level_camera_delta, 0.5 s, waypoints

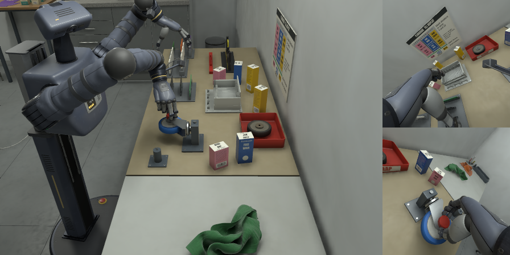R -106 683 1132, 0 100 0, 36 0 -93, 31, tips 15 22 124, 24 68 125, 6 68 125, -10 42 56, -22 42 51. L -93 497 1375, 0 100 0, -99 0 -16, 96, tips 15 19 119, 21 -113 120, 4 -113 122, -13 -113 118, -28 -110 98. Base. Camera 801, -2 55 84, 100 3 0

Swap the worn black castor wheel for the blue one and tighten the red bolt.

R499500501500500500513t501494500i500508500m500507500r500499506l500498506 L499500500500500500500t500500501i500500500m500501500r500500500l500500500
